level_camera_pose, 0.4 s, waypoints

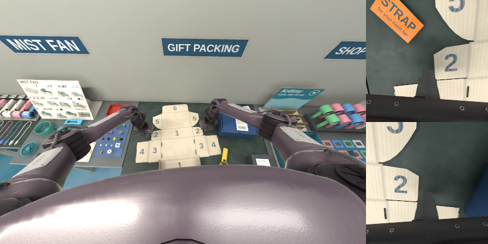R 168 802 390, 0 100 0, 96 0 26, 0. L -250 801 349, 0 100 0, 100 0 -7, 0. Base. Head -6 60. Camera 1639, 0 87 49, 100 0 0
R542700348500600500596500526000 L437700337500600500600500493000 B500500500 E500500

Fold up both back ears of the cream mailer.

R542705348500600501596500527000 L437705338500600500600500493000
